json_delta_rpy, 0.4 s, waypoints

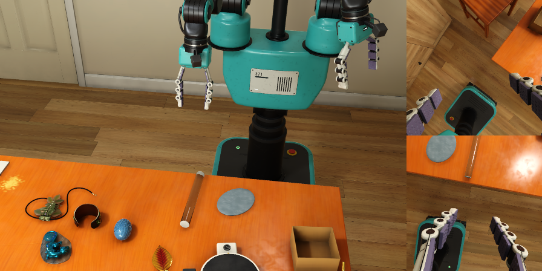R 556 -234 945, 18 -1 -98, -4 -100 0, 63. L 570 202 1064, 9 23 -97, 75 -66 -9, 116. Camera 1697 -52 1659, -80 -11 -59, -14 99 0

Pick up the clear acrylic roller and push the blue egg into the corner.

{"right": {"position": {"x": 109.9, "y": 27.8, "z": -86.0}, "rotation": {"roll": -0.1, "pitch": -8.9, "yaw": -1.1}, "grip": 0.54}, "left": {"position": {"x": -0.8, "y": 41.3, "z": 9.2}, "rotation": {"roll": 5.7, "pitch": -9.4, "yaw": 33.5}}}
